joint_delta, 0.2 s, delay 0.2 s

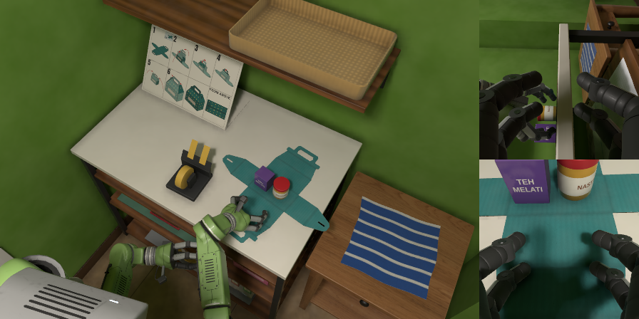R joints -36 -2 57 43 -18 -75 165, 644 38 28, 76 -14 -64, -19 -98 -1, 66, tips 19 -41 146, 18 41 146, -18 41 146, -18 -40 147. L joints 28 -28 36 68 125 -108 -69, 439 104 -1, 48 -88 0, 0 0 -100, 34, tips 18 25 147, 18 -25 147, -18 -25 147, -18 25 147. Torso joints 612. Base. Camera 78 -238 1232, 50 28 -82, 48 -87 -1

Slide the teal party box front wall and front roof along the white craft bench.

R480316580626514465503501t500500500i500501500m500505500r500499500 L499500500500499502500501t500501500i500501500m500501500r500500500 B500500500
